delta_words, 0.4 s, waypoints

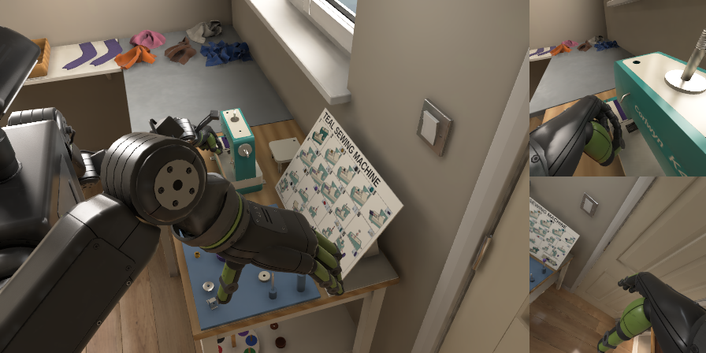R 6 419 313, 0 100 0, 96 0 29, 96, tips 15 -12 123, 21 106 124, 4 106 125, -13 107 122, -28 104 102. L -150 859 1156, 52 85 11, 22 0 -98, 0, tips 18 -40 106, 20 -50 107, 6 -44 67, -10 -40 59, -21 -39 54. Base. Camera 930, -1 64 77, 100 1 0

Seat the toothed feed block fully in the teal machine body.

R right 0 L right 7 down 4 away 2 ccw 1t502489494i502509494m500499496r500499497l500500498 B500500500
